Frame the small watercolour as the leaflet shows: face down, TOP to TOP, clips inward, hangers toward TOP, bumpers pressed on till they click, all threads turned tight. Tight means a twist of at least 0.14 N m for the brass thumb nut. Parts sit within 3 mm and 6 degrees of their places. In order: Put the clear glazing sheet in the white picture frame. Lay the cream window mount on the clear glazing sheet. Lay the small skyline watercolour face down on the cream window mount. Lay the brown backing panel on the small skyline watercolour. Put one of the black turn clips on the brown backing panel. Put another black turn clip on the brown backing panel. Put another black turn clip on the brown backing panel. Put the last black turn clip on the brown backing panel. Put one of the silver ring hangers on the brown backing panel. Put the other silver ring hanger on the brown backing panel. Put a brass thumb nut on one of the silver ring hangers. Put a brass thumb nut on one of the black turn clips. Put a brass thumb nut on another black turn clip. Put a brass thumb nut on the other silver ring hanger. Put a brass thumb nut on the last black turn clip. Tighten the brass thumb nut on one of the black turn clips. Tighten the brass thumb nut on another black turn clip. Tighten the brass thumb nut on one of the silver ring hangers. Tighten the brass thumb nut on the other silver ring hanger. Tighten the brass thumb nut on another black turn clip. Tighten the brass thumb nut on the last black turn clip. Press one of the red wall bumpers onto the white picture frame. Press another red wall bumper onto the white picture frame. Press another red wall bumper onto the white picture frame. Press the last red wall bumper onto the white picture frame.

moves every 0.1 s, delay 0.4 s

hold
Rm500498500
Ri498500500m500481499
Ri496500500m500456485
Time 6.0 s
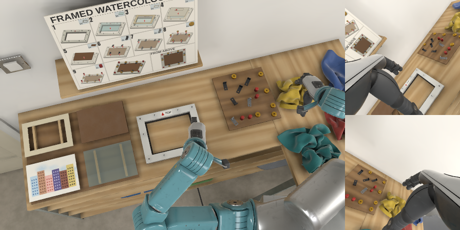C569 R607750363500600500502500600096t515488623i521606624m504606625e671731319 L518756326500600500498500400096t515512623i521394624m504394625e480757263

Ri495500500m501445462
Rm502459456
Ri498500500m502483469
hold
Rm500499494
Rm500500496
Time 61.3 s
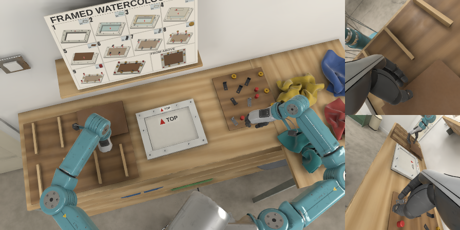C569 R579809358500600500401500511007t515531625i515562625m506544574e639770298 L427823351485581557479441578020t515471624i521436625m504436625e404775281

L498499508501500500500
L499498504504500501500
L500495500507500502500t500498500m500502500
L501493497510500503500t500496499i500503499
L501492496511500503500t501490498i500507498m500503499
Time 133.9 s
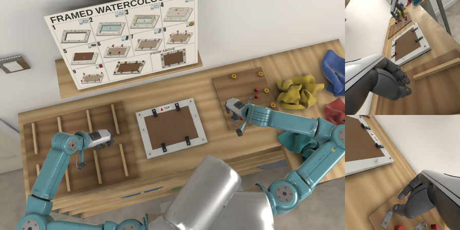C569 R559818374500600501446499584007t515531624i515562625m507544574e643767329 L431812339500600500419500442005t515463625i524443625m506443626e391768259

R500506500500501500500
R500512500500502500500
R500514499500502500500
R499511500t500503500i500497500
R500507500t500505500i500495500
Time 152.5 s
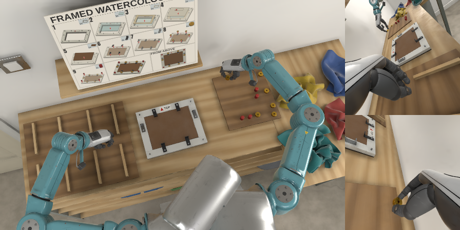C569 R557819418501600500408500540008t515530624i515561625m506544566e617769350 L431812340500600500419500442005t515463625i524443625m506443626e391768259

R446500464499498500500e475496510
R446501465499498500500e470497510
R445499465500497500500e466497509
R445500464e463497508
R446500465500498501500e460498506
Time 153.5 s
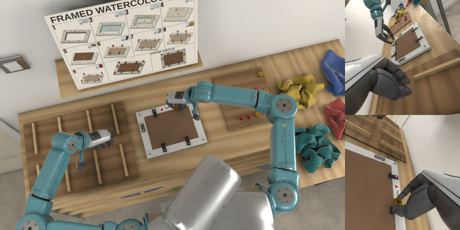C569 R499819381501600500406500533008t515530624i515561625m507545563e592765357 L431812340500600500419500442005t515463625i524443625m506443626e391768260

R470503480
R482506488
R492506496
hold
hold
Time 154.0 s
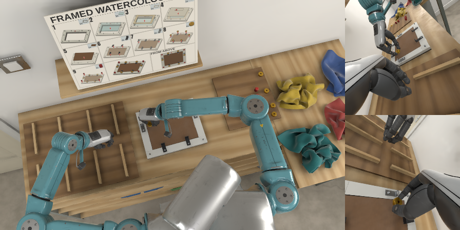C569 R472819364501600500404501529008t515530624i515561625m507545563e567765356 L431812340500600500419500442005t515463625i524443625m506443626e391768260

hold
R500501500
R500503500
R500504500
R499504501
R499505501
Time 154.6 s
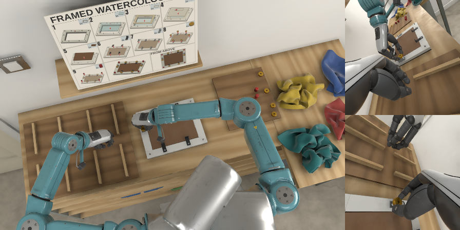C569 R467821361500600500404500529008t515530624i515561625m507545563e563766355 L431812339500600500419500442005t515463625i524443625m506443626e391768259

R500505501
R500503500
hold
hold
Rt500505499i501495499
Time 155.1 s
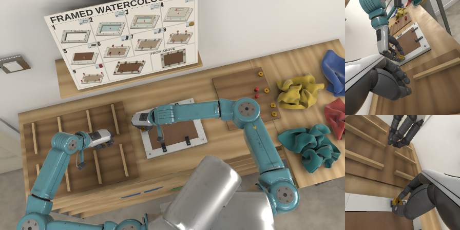C569 R467823361500600500404500529008t515530624i515561625m507545563e562767355 L431812340500600500419500442005t515463625i524443625m506443626e391768259

Rt500501500i500499500
Rt500499500i500501500
Rt500498500i500501500
Rt500498500i500502500
Rt500498500i500503500
Rt500496500i500506500m500498503
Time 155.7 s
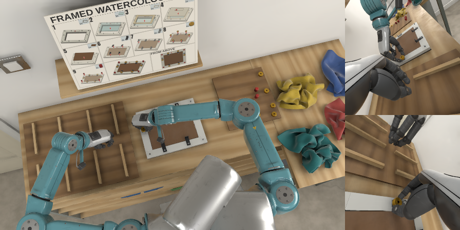C569 R467824361500600500404500529011t515528625i515562626m507545563e562768355 L431812340500600500419500442005t515463625i524443625m506443626e391768259

Rt500498500m500499503
Rm500499507
Rm500500506
Rm500500506
Rm500500503
R500498500m500500502
R500495500m500500502
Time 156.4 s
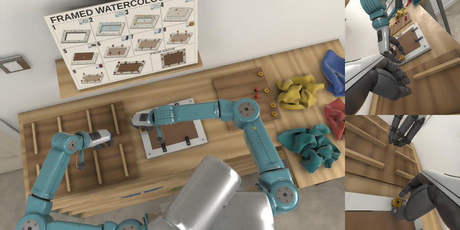C569 R467824361500600500404500529016t515525625i515569626m507543567e562768355 L431812340500600500419500442005t515463625i524443625m506443626e391768259

R506491501
R517487503
R533488505500501500500
R551494508e550493508
R564499510500502499500e562494505
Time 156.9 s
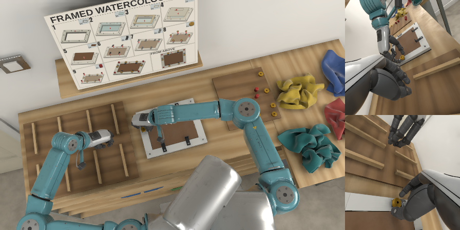C569 R467823361500600500404500529016t515525625i515569626m507543573e562767355 L431812340500600500419500442005t515463625i524443625m506443626e391768259

R569500510500503499500e567496500
R570500510e569498493
R571501510499502500500e569499486
R572500510499502500500e567499479
R572501510499502499500e565499473
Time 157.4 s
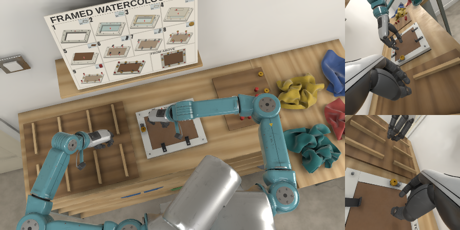C569 R487819364500600501405500530016t515525625i515569626m507543574e583764358 L431812340500600500419500442005t515463625i524443625m506443626e391768259

R571501511499502499500e560499468
R571500511499502499500
R571500511500502499500
R571500510500503499500
R571500510
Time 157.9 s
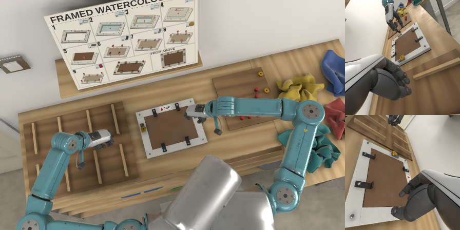C569 R524819369499600501406499534016t515525625i515569626m507543574e618763349 L431812340500600500419500442005t515463625i524443625m506443626e391768259

R571500511499502499500
R568500511499502500500
R563500510500502500500
R549504507500502499500
R530510504
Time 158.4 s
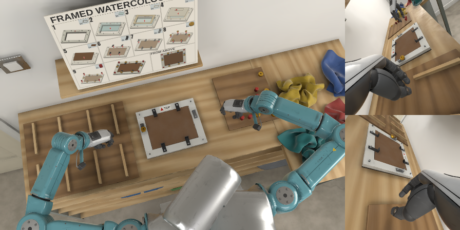C569 R562819374500600501408500538016t515525625i515569626m507543574e644764327 L431812339500600500419500442005t515463625i524443625m506443626e391768259

R514511503
hold
R501502500
hold
hold
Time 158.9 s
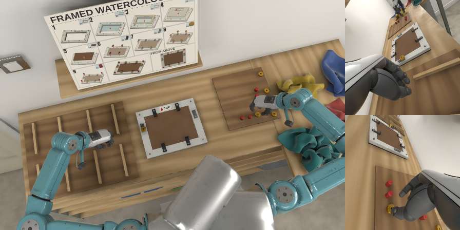C569 R590820378500600500409500541016t515525625i515569626m507543574e653765312 L431812339500600500419500442005t515463625i524443625m506443626e391768259

R499507499
R499513498
R499514499500500501500
R499511500t500503500i500497500
R500507500t500506500i500495500
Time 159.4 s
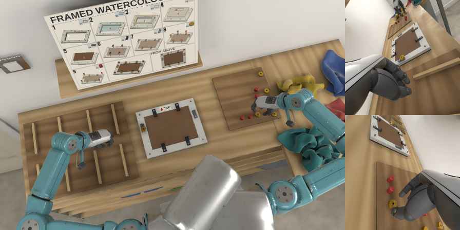C569 R591822378500600500409500541016t515525625i515569626m507543574e653765312 L431812340500600500419500442005t515463625i524443625m506443626e391768260

Ri500494500
Rt500505500i500494500
R500500500t500504500i500494500
Rt500501499i500498499
Rt500505498i501494498m500500499
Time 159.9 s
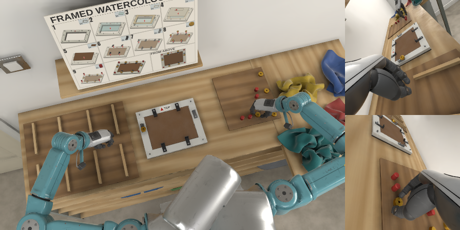C569 R591828378500600500409500541011t515528625i516566626m507543574e653766312 L431812340500600500419500442005t515463625i524443625m506443626e391768260

Rt500509497i501491497m500500497
Rt501511497i502490497
Rm500500497
R499497500m500500497
R498487500i501490497m500500497
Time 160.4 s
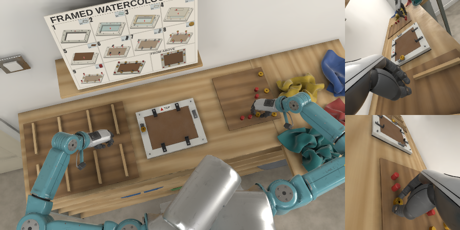C569 R591828378500600500409500541007t515530624i516562625m507543574e653766312 L431812340500600500419500442005t515463625i524443625m506443626e391768260

R493476500m500500497
R478477501
R460486501500499500500m500500497e489496523
R445494502500498500500e482497533
R437497503500497500500m500500497e475497541
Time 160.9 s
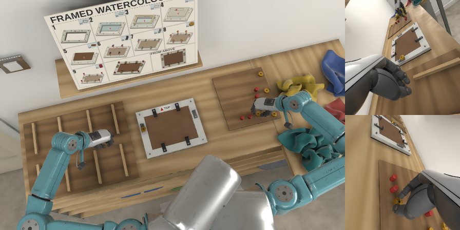C569 R590826378500600500409500541006t515531624i516562625m507543569e653765312 L431812340500600500419500442005t515463625i524443625m506443626e391768260

R432500502500497500500
R431500502
R431500502500498500500m500501498
R432500502500498501500
R432500502501497501500e448497535
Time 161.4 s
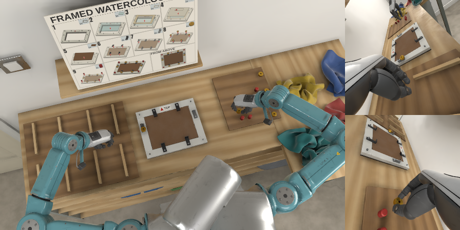C569 R565819379500600500408500538006t515531624i516562625m507544565e645764325 L431812339500600500419500442005t515463625i524443625m506443626e391768260

R432500502e444496531
R432499502501498500500e440498527
R432501503500498500500e437501522
R431500503500497501500e437502515
R433499502e437503509
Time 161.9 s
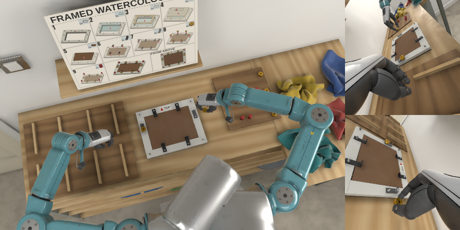C569 R529819380500600500406500534007t515531624i516562625m507545563e622763347 L431812340500600500419500442005t515463625i524443625m506443626e391768260

R437500502501498501500e439504504
R445501503501498501500e445504499
R460504503
R476506502
R490506502500500500500
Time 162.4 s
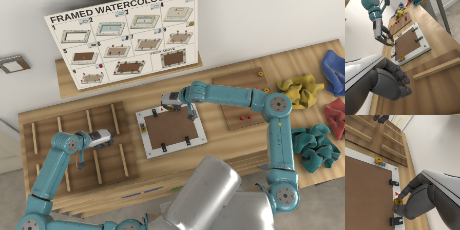C569 R493819381500600500405500530007t515531624i516562625m507545563e589763358 L431812339500600500419500442005t515463625i524443625m506443626e391768260

hold
hold
hold
hold
hold
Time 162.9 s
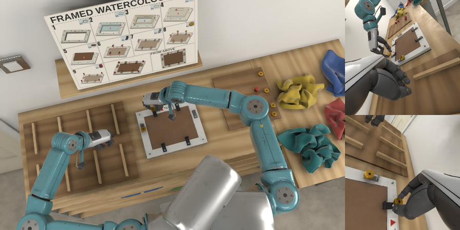C569 R477821382500600500404500529007t515531624i516562625m507545563e569766357 L431812340500600500419500442005t515463625i524443625m506443626e391768259

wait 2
R501503500
R501505500
R500506501
R499505502
R499505501
R499504500
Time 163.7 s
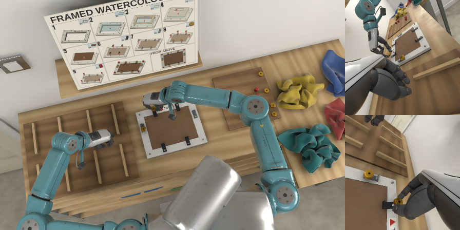C569 R478821382500600500404500529007t515531624i516562625m507545563e570766357 L431812340500600500419500442005t515463625i524443625m506443626e391768259

R500503500
hold
hold
Rt501508498i501493498
Rt500503499i500498499
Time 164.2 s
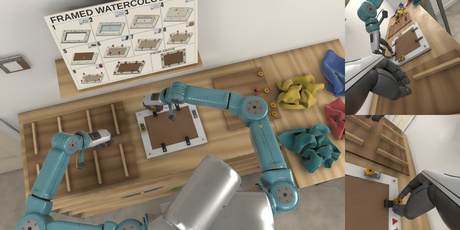C569 R477824383500600500404500529007t515531624i516561625m507545563e569768356 L431812339500600500419500442005t515463625i524443625m506443626e391768259

Rt500499500i500501500
Rt500499500i500501500
Rt500498500i500502500
Rt500498500i500502500
Rt500495500i500505500m500500502
Rt500496500i500505500m500499506
hold
Rm499500506
Rm499500506
hold
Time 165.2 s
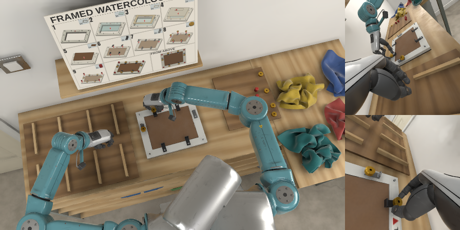C569 R477824383500600500404500529013t516527624i516565625m507545563e569768356 L431812340500600500419500442005t515463625i524443625m506443626e391768259

hold
R500497500
R501493500m500500501
R509487500
R521485499
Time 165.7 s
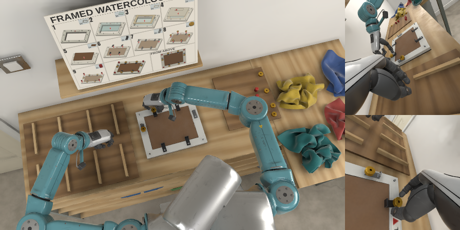C569 R477824383500600500404500529017t515524624i516569625m506543573e569768356 L431812340500600500419500442005t515463625i524443625m506443626e391768259

R539490500500501500500e542490504
R554497499500502500500e555493502
R564500499e562496498
R568501498500502500500e564498492
R568501498e563499486
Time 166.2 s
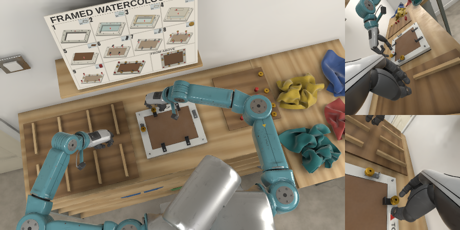C569 R481820383500600500404500529017t515524624i516569625m506543574e574765357 L431812340500600500419500442005t515463625i524443625m506443626e391768259

R568500499499502499500e561500480
R569501499499502499500e558501475
R568501498e556501470
R568501498499502500500e552501466
R568500499
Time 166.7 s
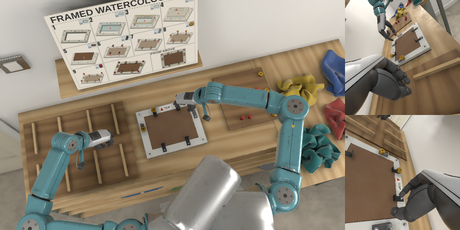C569 R514819382499600501405499532017t515524624i516569625m506543574e606763354 L431812340500600500419500442005t515463625i524443625m506443626e391768259

R569500499500502499500
R569500499500502499500
R568501499499502499500
R568501499499502500500
R568501499500502500500
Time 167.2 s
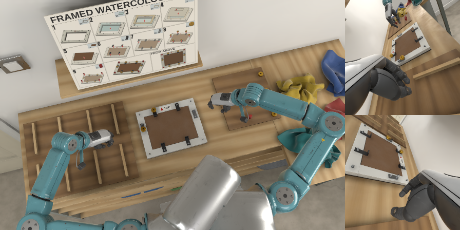C569 R549819381499600501406499535017t515524624i516569625m506543574e635764338 L431812340500600500419500442005t515463625i524443625m506443626e391768259

R567500498500502499500
R562500499499502499500
R553502499
R535507499500501499500
R519512500
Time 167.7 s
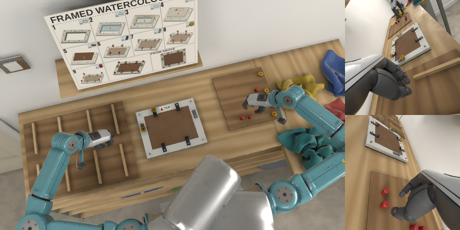C569 R585819380499600501408499539017t515524624i516569625m506543574e651765315 L431812340500600500419500442005t515463625i524443625m506443626e391768259

R507509500
hold
hold
hold
hold
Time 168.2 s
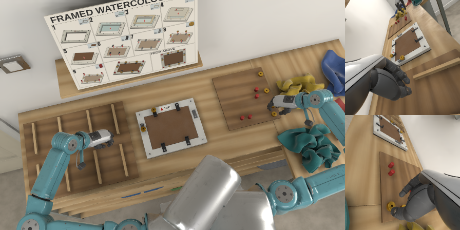C569 R609822379500600501409500541017t515524624i516569625m506543574e655764305 L431812339500600500419500442005t515463625i524443625m506443626e391768259

hold
R499500500
hold
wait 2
R499506499499501501500
R499512499
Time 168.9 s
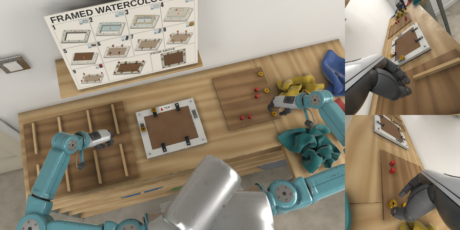C569 R609822379500600501409500541017t515524624i516569625m506543574e655764305 L431812340500600500419500442005t515463625i524443625m506443626e391768260

R500513499
R500511499t500502500i500498500
R500506500t500504500i500496500
Rt500504500
Rt499504500i499496500
Rt500504500i500496500
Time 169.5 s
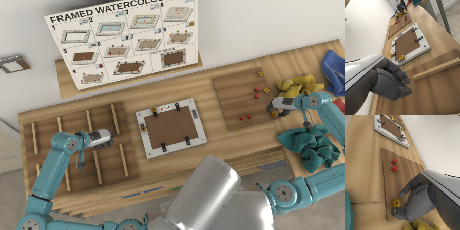C569 R609826379499600500409500542017t515524624i516569625m506543574e655765306 L431812340500600500419500442005t515463625i524443625m506443626e391768260

Rt500504500i500495500
Rt500504500i500495500
Rt500502499i500497499
Rt500506498i501493498m500500498
R500501500t501510497i502490497m500500497
